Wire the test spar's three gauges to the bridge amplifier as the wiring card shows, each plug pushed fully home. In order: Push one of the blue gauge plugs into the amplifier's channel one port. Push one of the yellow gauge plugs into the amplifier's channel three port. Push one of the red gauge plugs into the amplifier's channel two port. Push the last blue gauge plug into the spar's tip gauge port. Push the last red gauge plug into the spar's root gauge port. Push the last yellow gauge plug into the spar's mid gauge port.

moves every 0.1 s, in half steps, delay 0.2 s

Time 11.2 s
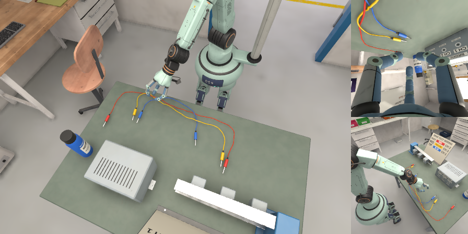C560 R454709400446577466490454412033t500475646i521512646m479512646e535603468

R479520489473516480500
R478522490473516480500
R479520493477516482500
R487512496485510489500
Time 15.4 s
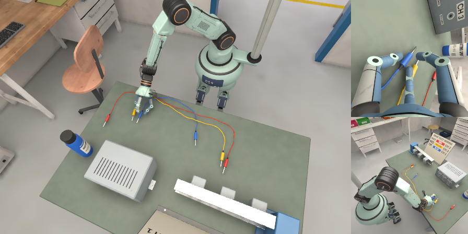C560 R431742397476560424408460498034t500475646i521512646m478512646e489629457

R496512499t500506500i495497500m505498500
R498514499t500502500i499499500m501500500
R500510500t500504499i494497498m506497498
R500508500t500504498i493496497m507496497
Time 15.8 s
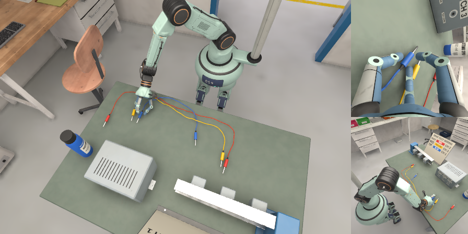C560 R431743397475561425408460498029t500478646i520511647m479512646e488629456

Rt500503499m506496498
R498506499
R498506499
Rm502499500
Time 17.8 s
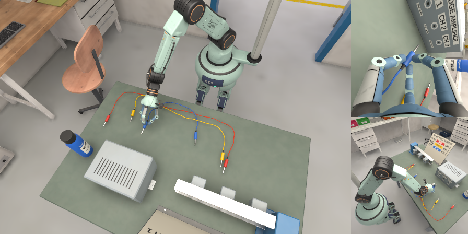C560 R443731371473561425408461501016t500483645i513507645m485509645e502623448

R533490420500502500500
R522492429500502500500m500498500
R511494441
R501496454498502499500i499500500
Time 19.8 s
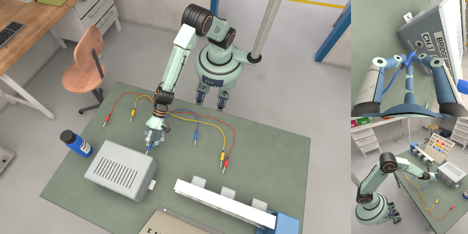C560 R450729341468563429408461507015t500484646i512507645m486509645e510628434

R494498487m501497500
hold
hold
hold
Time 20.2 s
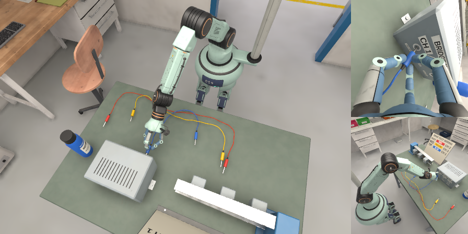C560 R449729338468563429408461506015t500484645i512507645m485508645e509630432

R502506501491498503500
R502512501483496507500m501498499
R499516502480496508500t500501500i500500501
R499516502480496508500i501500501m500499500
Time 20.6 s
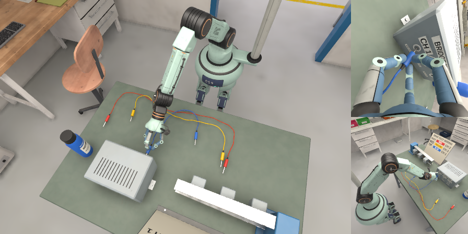C560 R450730338468559426409460507015t500484646i512507645m485508646e509630432

R499518502482496511500
R499518502482496509500t500499500i501501500m498499500
R498514499t500499501
Rm499500500
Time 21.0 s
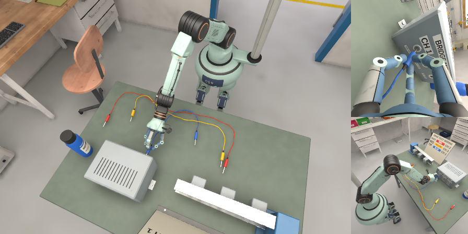C560 R450732338466546418412455511015t500484645i513507645m486509646e506633431

R500504500500500500500
Rt500499500
R501504498500500500500i499500501
hold
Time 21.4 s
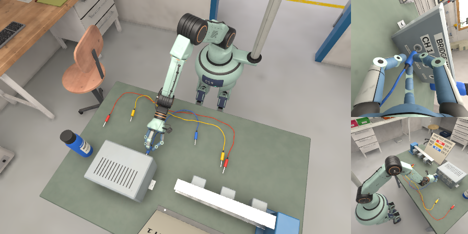C560 R449732339466542416412454512018t500483646i515508645m485508645e505635430

hold
Ri499500500
hold
Rt500502499i496498498m503499499
Rt500505498i493497497m506497498
R500502500
Ri494497498
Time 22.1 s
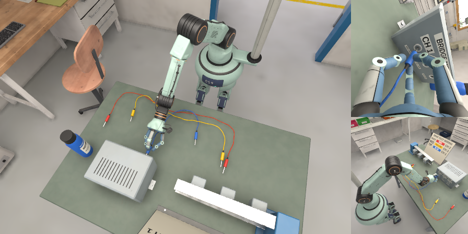C560 R449732339466542416412454512017t500483646i515508646m486508645e505635430

R501500498t500503499i492496497m504498498
R499496496t500504498i491495496m505497497
R497494495t500505498i491495496m506496497
R496496492t500506497i491495495m508496496
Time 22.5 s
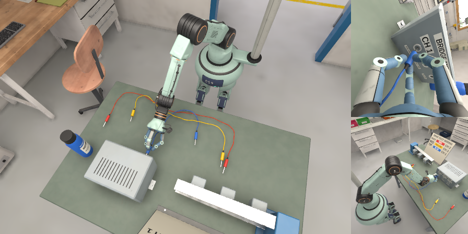C560 R449732339466542416412454512014t500485645i514508645m487507645e505635430

R496498488t500507497i490495495m509496495
R494500479m511496495
R491502472t500508496i489494494m512496494
R488502466t500509496i488493494m512495494
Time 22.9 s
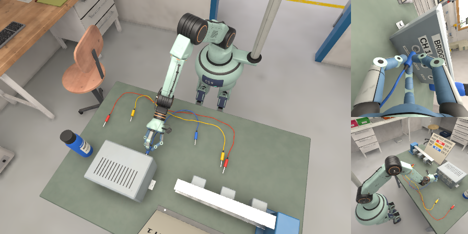C560 R449731337466542416412454512012t500485645i512507645m487506644e505635430

R487502464i487493493m513494493
R487504464t500511495i486492492
R489506471i485492492m515494492
R494504485t500512494i484491491m516494491
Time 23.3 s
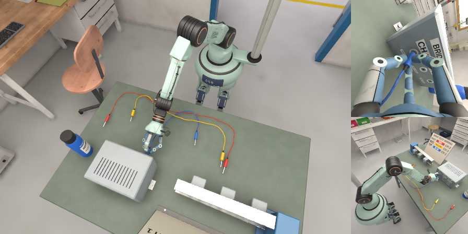C560 R447731333466542416412454512012t500485645i512507644m487505644e504637428

R499504496t500513494i484490491m517493491
R502502501t500514493i482490489m518492490
R503500505t500513494i483490489m517492490
R503498505t500511495i485490491m515493492
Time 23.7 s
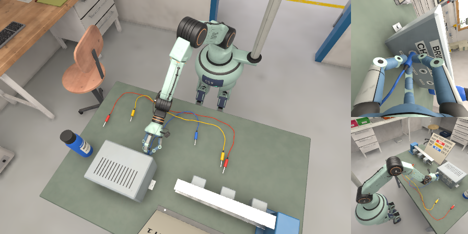C560 R447731333466542416412454512012t500486645i512507645m487505644e504638428

Rt500505498i491494495m508496496
R501500504
Rm508495495
Rt500504498i493495496m507496497
R502500501t500502499i497498499m502499499
Rt500499500i501501500m499501500
R502498501t500497500i502501500m498501500
R501496503t500498500
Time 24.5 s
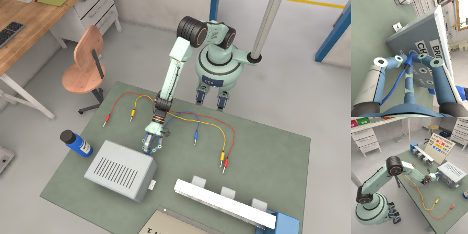C560 R447731333466542416412454512013t500485645i512508645m487507645e504637428

hold
hold
hold
R503484509t500495500i505503500m496503500
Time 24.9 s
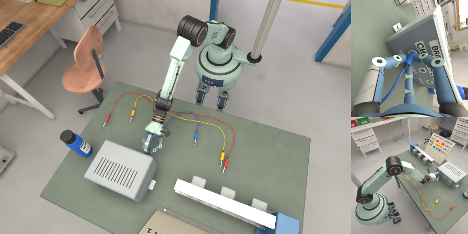C560 R448730333466542416412454512018t500483645i514508645m485508645e505637429

R505468523t500494501i506503501m495504501
R502454545502498501500t500494501i506503501m495504501
R494450563504496499500t500496501i504502501
R479460582505494497500
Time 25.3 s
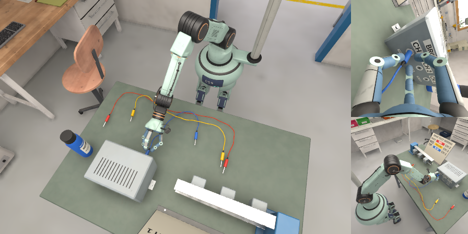C560 R448726337467543416412454512027t500478646i518511646m481510646e506633431

R466476594508492496500
R458492600509490497500m499501500
R454502600509490497500
R450506599509490497500
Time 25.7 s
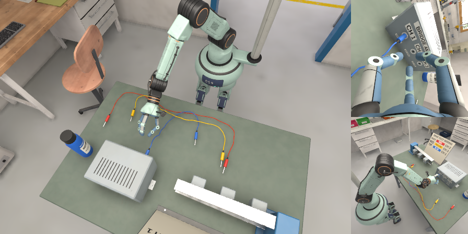C560 R443718355472547416411455505032t500476647i521512646m479512646e506624442

R450506599511488497500
R452512600511488497500
R453520596509490497500
R456534587509492499500
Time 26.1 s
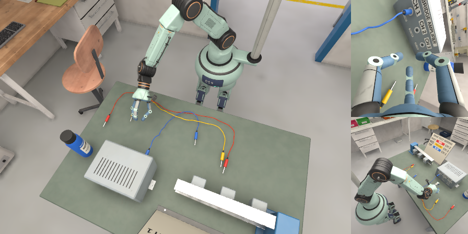C560 R433720377480553418410457494033t500475647i521512646m478512646e500622453

R461546578509492499500
R471552560507494498500
R479554544505496497500
R487544527
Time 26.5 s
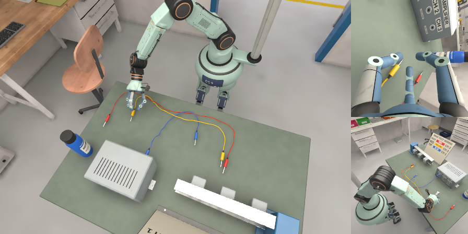C560 R425728395486558420410459486033t500476647i521512646m478512646e491625460

R492534516
R497518508
hold
R500500500
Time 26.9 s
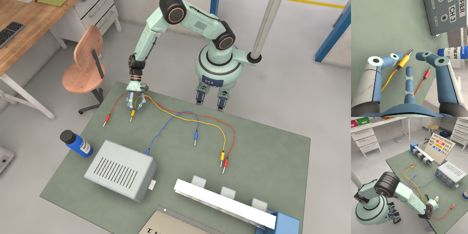C560 R422737401488560421410460484033t500475647i521512646m478512646e484631462

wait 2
R494510498
R489522496
R487530496499500502500
R489530496t500505500i496497500m505497500
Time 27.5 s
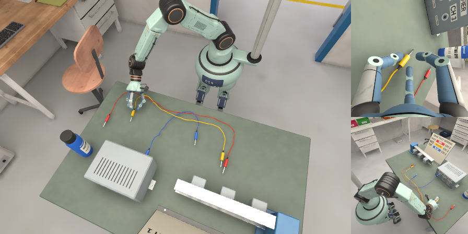C560 R422737401488560421410460484033t500475647i521512646m478512646e483632462

R492524497i492495500m509495500
R494516498t500505500i496498500
R498510499t500505500i496498500m504497500
Rt500504501i497498500m503498500
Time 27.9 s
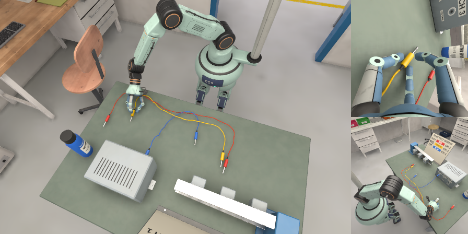C560 R419744400487559421410460484026t500479647i518510647m482511647e479637460

R500506500t500501500i496498499m504497498
R498506499t500501499i494497497m507495496
R498508499
R500508500t500503499i495497498m508493496
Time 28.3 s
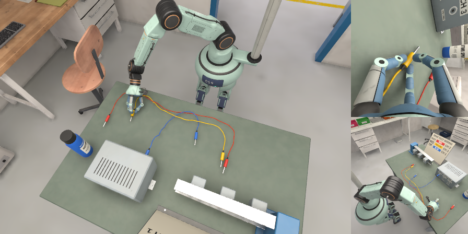C560 R419744400487559420410459484015t500485646i513508646m486509647e479637460

R500508500
Rm506493497
R498508499
hold
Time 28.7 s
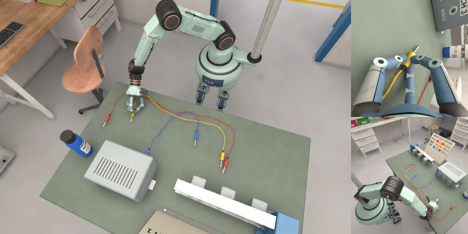C560 R419745400487559420410459485010t500486645i508505644m488510646e479638460

hold
R498494499
R499478496i498500500m505491497
R503458480502504501500i500500501m505492497
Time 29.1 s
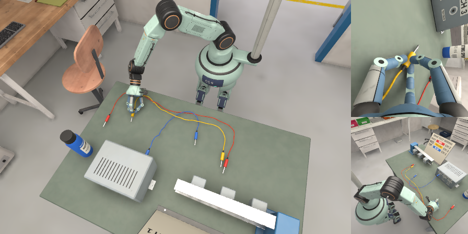C560 R419745400487559420410459485010t500486645i508505644m488510647e479638460

R506448462502506501500t500503499i501501501m503494498
R508452437500510500500t500503499
R509462417500514500500m502494498
R511474405500514500500i501500500
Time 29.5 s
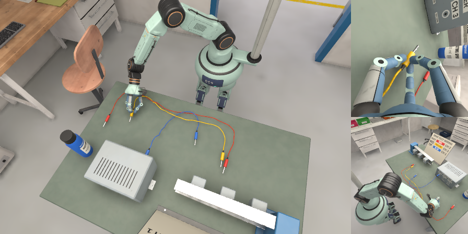C560 R420737396485560421410460486010t500484646i507505645m488508647e484633459

R512480403500514500500
R507486410500514500500i501500500m502495498
R505488417500514500500
R500492430500510500500
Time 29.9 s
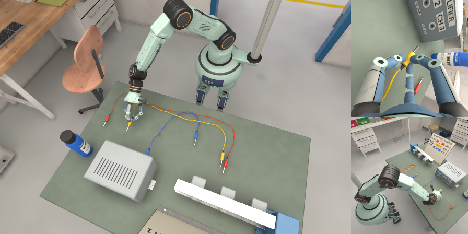C560 R421731376478561424409460495011t500483647i508505645m488508647e491630450

R496492442500508500500
R493496458
R493498470
R495500484
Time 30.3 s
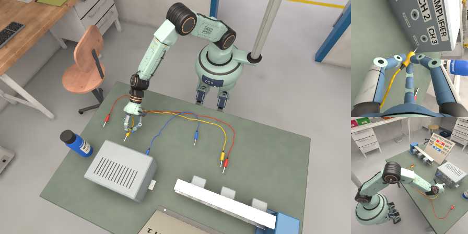C560 R421729361472561426408460502012t500483647i509505645m487508647e494633443

hold
hold
hold
hold
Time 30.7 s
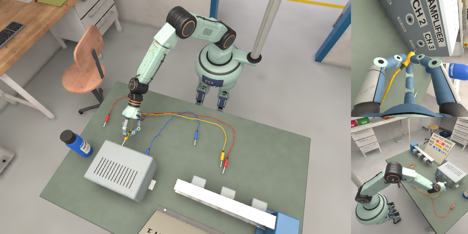C560 R420729356471561426408460503012t500483647i509505645m487508647e493635441

R499500497
R497498495
R496498492
R496500492
R497500491
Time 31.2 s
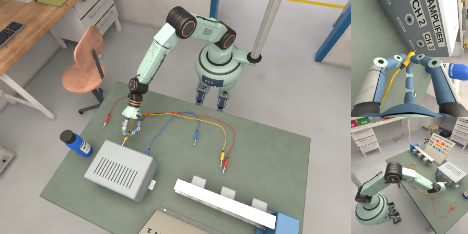C560 R420729356471561426408460503012t500483647i509505645m487508647e493635441

R496500488
R494500485
R494500485
R494500485
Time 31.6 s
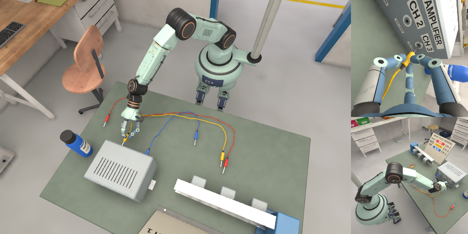C560 R419729354471561426408460503012t500483647i509505645m487508647e493636440

R496498488497502501500
R498500493
R499500497500500500500
hold
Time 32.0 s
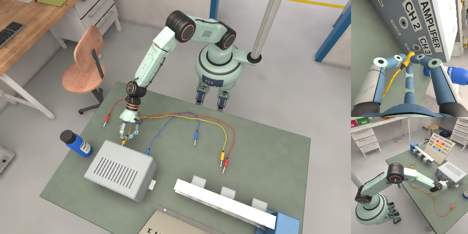C560 R418729351471561426408460503012t500483647i509505645m487508647e492638439

hold
R502508501493500502500
R503514503485500506500m502497499
R501518503483500507500t500503499i501501501
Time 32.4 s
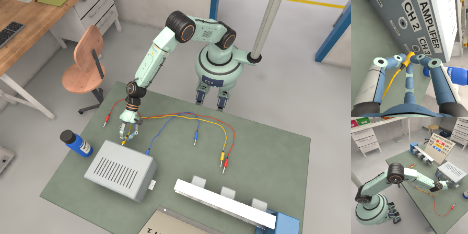C560 R418729351471561426408460503012t500483647i509505645m487508647e492638438

R499518502481500506500
R499518502483500507500t500502499i502501501m501497499
R499520502485500506500
R500518500491500503500i501501500
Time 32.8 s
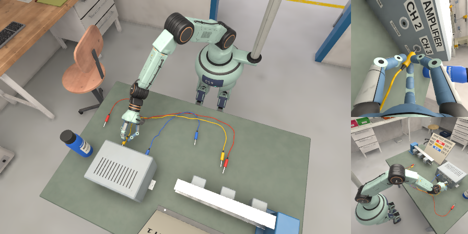C560 R418731351468549419410456509012t500484646i510506645m488509647e490640438

hold
hold
Rt500501500
Rt500502499i496498498m498494500
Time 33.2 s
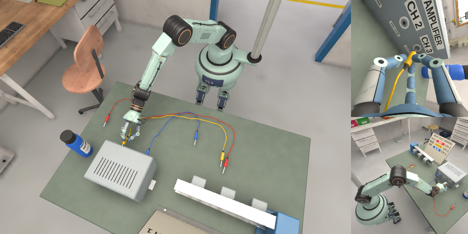C560 R418732351466542416412454513013t500484646i513507646m491511645e489642438

Rt500507497i489494494m502489497
R500508500t500512494i482491489m508485493
Rt500515492i479489486m512483490
R501506498m512483490
R499502497
R499498497t501515492i480489487m511483490
R498498493t501515492
